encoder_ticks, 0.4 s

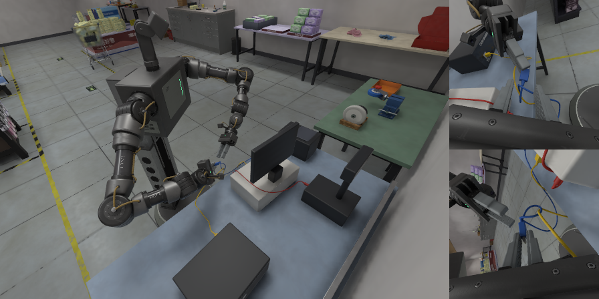R joints 18 64 -38 126 -44 14 -65, 358 -195 128, 7 89 -46, 31 -46 -83, 11. L joints 79 15 -109 106 -15 5 -150, 383 -131 142, -24 -84 -49, -68 51 -53, 36. Torso joints 763. Base. Camera 614 -864 871, -20 72 -67, 97 22 -6
2251,2780,1617,3477,1548,2203,1307,11,2942,2216,809,3249,1881,2106,345,36,763,0,0,2048

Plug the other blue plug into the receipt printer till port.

2251,2779,1617,3477,1549,2203,1307,0,2917,2175,807,3213,1886,2092,337,30,763,0,0,2048
